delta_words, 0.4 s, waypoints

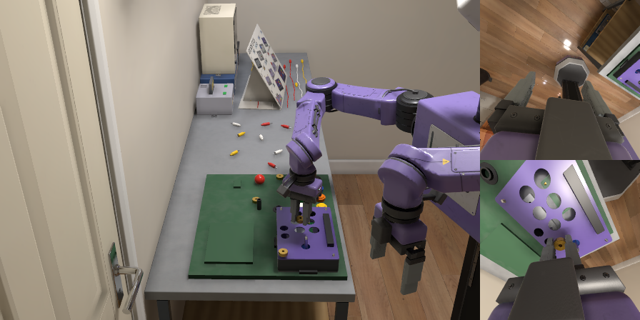R 144 866 1214, -1 100 1, 88 1 -48, 22. L 267 675 780, 0 100 0, -32 0 95, 94. Base. Camera 982, -1 49 87, 100 2 0

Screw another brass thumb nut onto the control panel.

R right 74 down 20 near 88 ccw 38 close 22 L right 0 B500500500
